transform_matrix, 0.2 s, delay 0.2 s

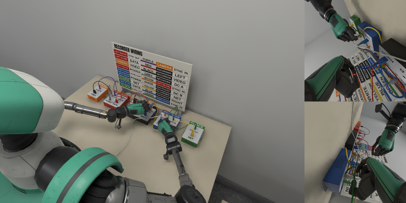R 590 -172 81, 93 3 -36, 2 99 14, 13, tips 18 27 106, 17 67 108, 6 43 73, -10 40 65, -21 40 57. L 596 2 161, 98 15 -16, -15 99 1, 0, tips 18 -37 106, 19 -57 108, 6 -44 74, -10 -40 66, -22 -39 59. Base. Camera -26 -421 917, 61 36 -70, 50 -87 -1
right matrix: -0.363 0.025 0.932 0.590 0.142 0.989 0.029 -0.172 -0.921 0.143 -0.362 0.081; gripper: 0.013; thumb: 0.018 0.027 0.106; index: 0.017 0.067 0.108; middle: 0.006 0.043 0.073; ring: -0.010 0.040 0.065; little: -0.021 0.040 0.057
left matrix: -0.155 -0.152 0.976 0.596 -0.017 0.988 0.151 0.002 -0.988 0.007 -0.156 0.161; gripper: 0.000; thumb: 0.018 -0.037 0.106; index: 0.019 -0.057 0.108; middle: 0.006 -0.044 0.074; ring: -0.010 -0.040 0.066; little: -0.022 -0.039 0.059
base: 0.000 0.000 0.000

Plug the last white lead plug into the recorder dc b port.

right matrix: -0.436 0.162 0.885 0.569 0.168 0.981 -0.097 -0.172 -0.884 0.107 -0.455 0.124; gripper: 0.012; thumb: 0.018 0.028 0.107; index: 0.017 0.065 0.108; middle: 0.006 0.043 0.074; ring: -0.010 0.040 0.066; little: -0.022 0.040 0.059
left matrix: -0.154 -0.153 0.976 0.595 -0.018 0.988 0.152 0.002 -0.988 0.005 -0.155 0.162; thumb: 0.018 -0.037 0.107; ring: -0.010 -0.041 0.066; little: -0.021 -0.040 0.059
